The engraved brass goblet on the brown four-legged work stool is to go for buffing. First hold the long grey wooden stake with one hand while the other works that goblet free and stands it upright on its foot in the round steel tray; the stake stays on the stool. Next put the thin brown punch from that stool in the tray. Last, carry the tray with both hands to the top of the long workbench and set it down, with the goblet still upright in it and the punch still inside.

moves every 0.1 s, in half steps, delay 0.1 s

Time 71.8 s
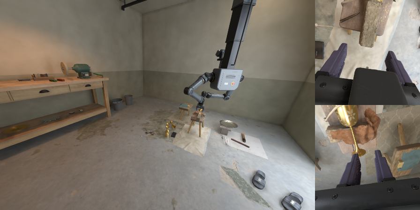C521 R691658684500594533411485543030e780614658 L671668630516593534590500457080e597574567

R500538500e500540500 L500538500e500540500
R500538500e500540500 L500538500e499538502
R500532500e499538502 L500532500e497536501
R500518500e499530502 L500518500e496524500
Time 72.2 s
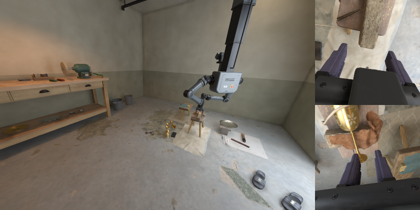C521 R691667684500594533411485543030e780623658 L671676630516593534590500457080e597583567

Le496508500
hold
hold
L500502500
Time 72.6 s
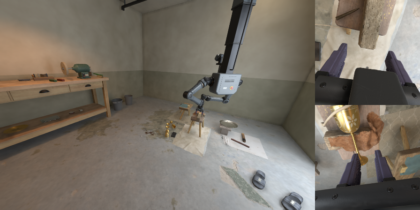C521 R691669684500594533411485543030e780627658 L671678630516593534590500457080e596586568

hold
L504508506504500497500
L508518517511500494500
L515528529519500491500
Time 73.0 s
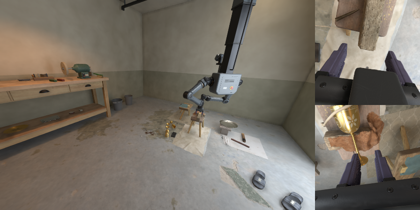C521 R691669684500594533411485543030e780627658 L672680631517592536590500457080e597586568

L522540539526500488500
L524546544529500485500
L523546546532502484500
L524546544531502486500
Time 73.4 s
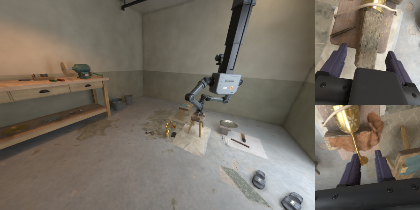C521 R691669684500595533411485543030e780627658 L676689640526581553590500457080e602593566

L521546541526500488500
L517544534518500491500
L514542526510500493500
L510536520
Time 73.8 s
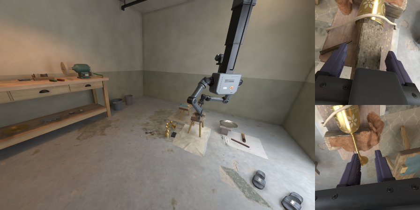C521 R691669684500594533411485543030e780627658 L681699648532568566590500456080e611603567

R498500499 L506532516
L505530513
L506526511
L507518510
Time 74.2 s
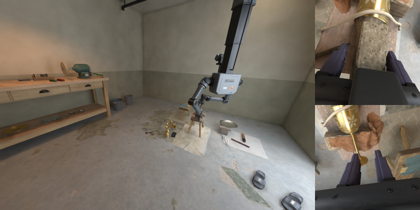C521 R691669683500594533411485543030e780627658 L682706652532567567590500457080e616609569

L503510504
hold
hold
hold
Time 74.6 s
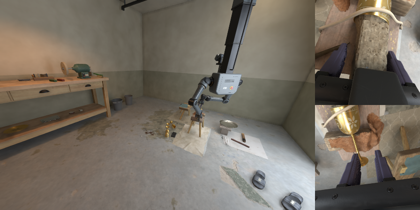C521 R691669683500594533411485543030e780627658 L682707652532569566590500457080e617610570

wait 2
L505508504505500498460
L505508504505500498460
L505508504504500497460
L505508503504500497460
L505508504505500498460
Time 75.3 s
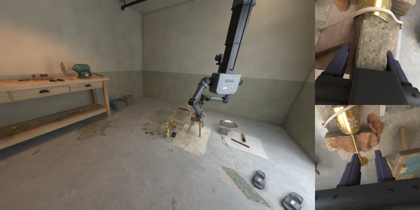C521 R691669683500595533411485543030e780627658 L682707652532569565590500457063e617610570

L503508504504500497490
L503508504504500497490
L503508504504500497490
L503506504506500496500
L503504504510500493500
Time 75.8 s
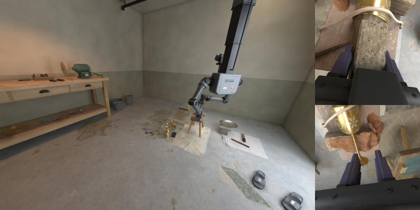C521 R691669683500595533411485543030e780627658 L683707652531569565590500457058e617610570

R504504502503500499500 L502502501513500491500
R508514502509502495500 L502502501516500490500
R514526502517502492500 L502502501516500490500
R521538503524502487500 L500502500515500492500
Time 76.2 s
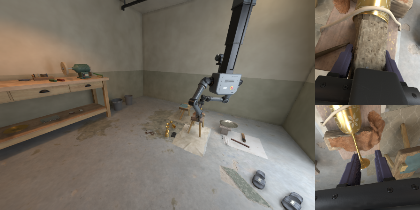C521 R692671683502593537411485543030e780626660 L682706652533564569590500457058e617610569

R527544504529504485500 L500502500515500492500
R527548504529506485500 L500502500515500492500
R525548507529504485500 L502502501514500493500
R525548514524504487500 L502504501
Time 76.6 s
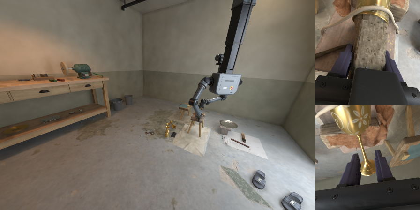C521 R697681684513581557411485542030e776619672 L682705651535557574590500457058e618609568

R521544521515502492500
R516538523506500496500
R513530524503500499500
R510526522
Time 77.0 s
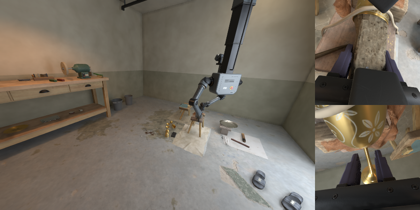C521 R700690689518574565410485542030e772617674 L682705651536556575590500457058e618609568

R507520519
R505510509
hold
hold
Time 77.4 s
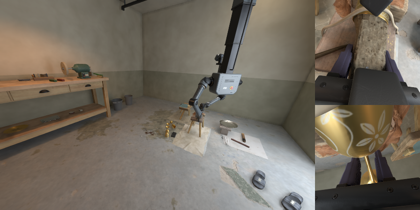C521 R701694692518574565410485542030e772618673 L682705651536556575590500457058e618609568

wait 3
R504500502
hold
hold
R502500501500500500470
hold
hold
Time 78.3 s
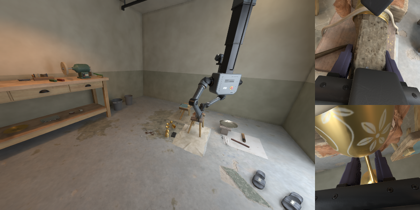C521 R701694692518574565410485542030e772618673 L682705651536556575590500457058e618609568

hold
hold
R504500500 L503506504506500496500
hold
hold
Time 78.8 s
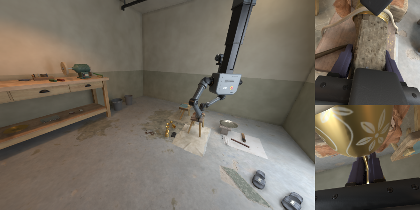C521 R701694692518574565410485542011e772618674 L682705651536556574590500456058e618609568

hold
R506498505
R508496511
R512494517
R512494517
R510494516
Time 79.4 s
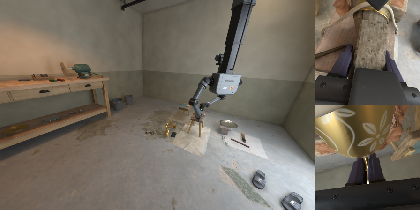C521 R702693693518574565410485542011e774617674 L682705651536556575590500456058e618609568

R508492515
R508492515 L503508504504500497500
R508492515
R508492515
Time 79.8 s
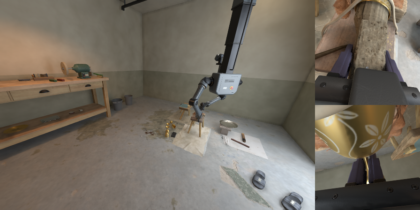C521 R704692696518574565410485542011e776617676 L682705651536555575590500456058e618609568

R510492516
R510494516
R510494516
R510492516
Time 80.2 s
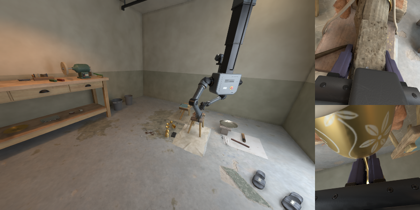C521 R706691699518574565410485542011e778616677 L682705651536555575590500456058e618609568

R513490519
R517486530
R523480541
R527468546
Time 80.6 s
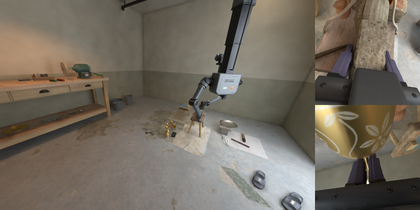C521 R708689704518574565410485542011e781615678 L682705651536555575590500456058e618609568

R529454547
R523450540
R517456530
R509472518
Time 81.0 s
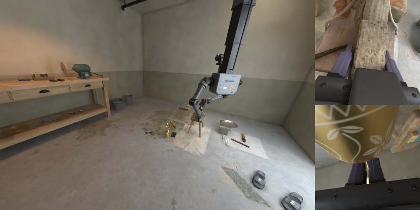C521 R713680713518574565410485542011e789612682 L682705651536555575590500456058e618609568

R506490507
hold
hold
hold
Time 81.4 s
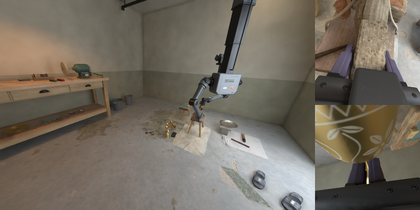C521 R714676715518574565410485542011e791611682 L682705651536555575590500456058e618609568

hold
hold
hold
hold
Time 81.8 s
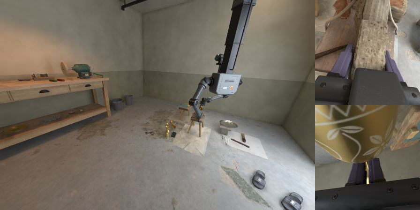C521 R714676715518574565410485542011e791611682 L682705651536555575590500456058e618609568

R503498504
hold
hold
hold
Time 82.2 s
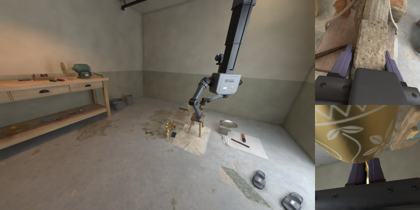C521 R714676715518574565410485542011e791611682 L682705651536555575590500456058e618609568

hold
hold
R522502499494494495500
R546506497487488490500 L502508505501500498500
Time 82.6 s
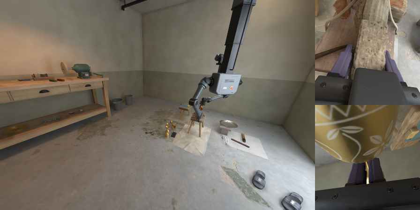C521 R714676715518574564410486541011e791611682 L682705651536555575590500456058e618609568

R572510492483480483500
R589510489477472478500 L502510505499500497500
R601512487471470478500 L502510505499500497500
R605514487472468476500 L502508505499500497500
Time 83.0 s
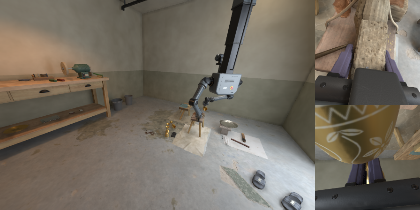C521 R731679713518582555403504525011e806614675 L682705651536557574590500456058e618609568

R608514486472466476500 L502508505501500498500
R607512488470466475500 L502508505501500498500
R606514485471468473500 L502508505499500497500
R605514487473468472500
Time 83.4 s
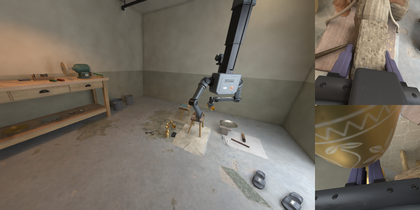C521 R755682710522589540403526496011e823618652 L682706651535559573590500456058e618609568

R605514487473468472500 L502508505499500497500
R602516484471468471500 L502510505
R599516482471468471500 L502508505499500497500
R597518481471468471500 L502508505
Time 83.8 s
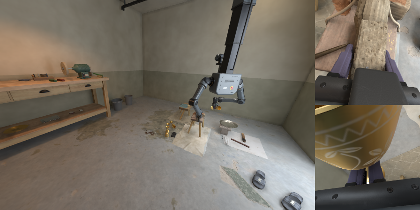C521 R778686706533591527416541465011e827620635 L682706652534561571590500457058e617609568

R597518481471468471500 L502508505500500496500
R593518480471468471500 L502508505499500497500
R590522478471468471500 L502508505
R586522476474470470500 L502508505500500496500
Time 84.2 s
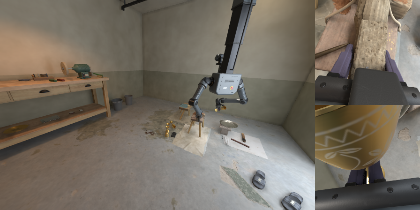C521 R799691701547587517438546436011e831618629 L682706652533563570590501457058e617609569

R585524474472470469500 L502508505499500497500
R581526474472470469500 L502508505
R575528471472470469500
R573530470472470469500 L502508505500500496500
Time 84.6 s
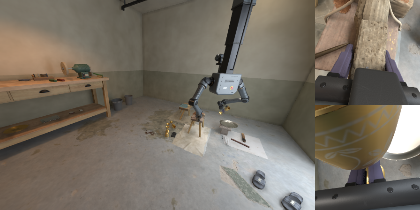C521 R818697695563577513467541415011e838612632 L682706652532565569590501457058e617610569

R568532468471472471500 L502508505499500497500
R563534465470472470500 L502508505
R556538460469472468500 L502508505500502496500
R550540459471474467500
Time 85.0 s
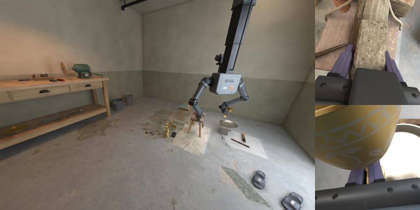C521 R833705687577563513496525403011e841608641 L682707652532567567590501457058e617610569

R542538462474478470500 L502508505502500496500
R535534468476480476500 L502508505502500496500
R526524477482484483500
R518514486488490488500 L502508505500502496500
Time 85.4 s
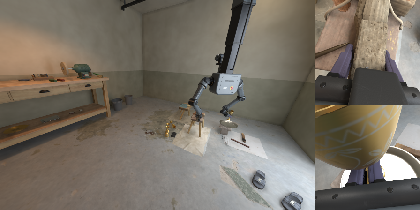C521 R842713679586548516516504401011e835611648 L682707652531568566590501457058e617610569

R510508493494496493500
R503502499
hold
hold
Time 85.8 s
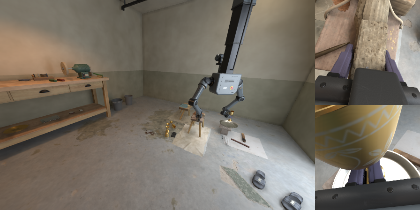C521 R843715677588544517520500402011e833613650 L682707652531569565590500457058e617610570

hold
hold
hold
hold
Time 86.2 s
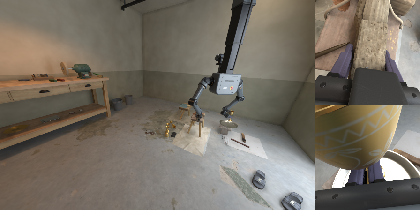C521 R843714677588544517519500402011e833613650 L682707652531569565590500457058e617610570

hold
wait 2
R500518504500500504500
R500540504500500509500
R498552504502500510500
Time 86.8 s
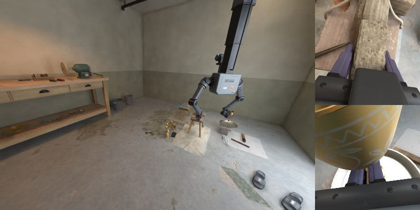C521 R843718677587546517519500402011e832613650 L683707652531569565590500457058e617610570

R499558502501500512500
R499556502501500512500e463518518
R499548502500500509500
R498538504
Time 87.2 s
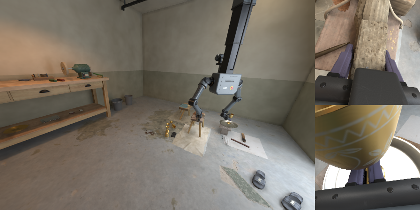C521 R843730677583553518519503402011e824617654 L683707652531569565590500457058e617610570

R501528503501500503500
R501522503
R501516503
R501508503
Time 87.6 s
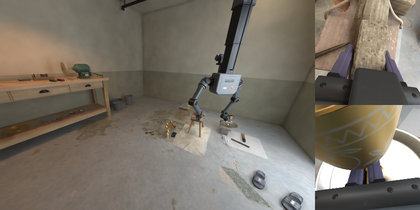C521 R843737677582554518519503402011e817620655 L683707652531569565590500457058e617610570

hold
hold
R501502498500500500529 L500506504504500495522
hold
hold
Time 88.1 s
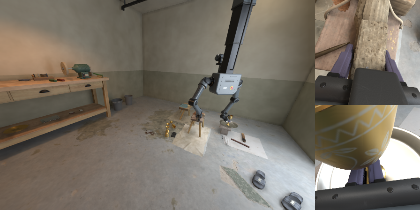C521 R843737678582554518519504402011e816621655 L682707652531569566590501457058e617610569

hold
hold
hold
R501500503
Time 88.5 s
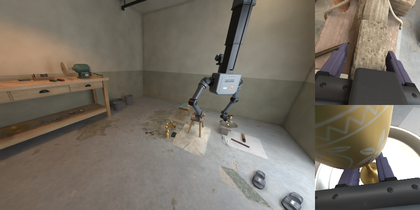C521 R843738677582554518519503402040e816621654 L683707652531568566590500457080e617610569

hold
R497498501 L498504504
R484488497497500501500 L496486498
R469478495 L492464489
R460474492498500499500 L489442482504502495500
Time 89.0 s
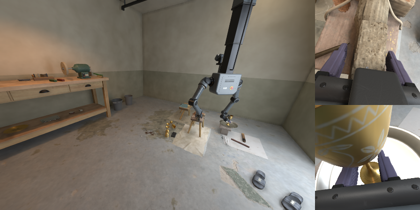C521 R841736677582555517519503402040e817621654 L682706652532568566590500457080e616609569

R450472488497498501500 L485432475504500497500
R442470491496496503500 L483426475502494496500
R438470504492492507500 L486426478500488491500
R430476527490484517500 L488446492494476484500
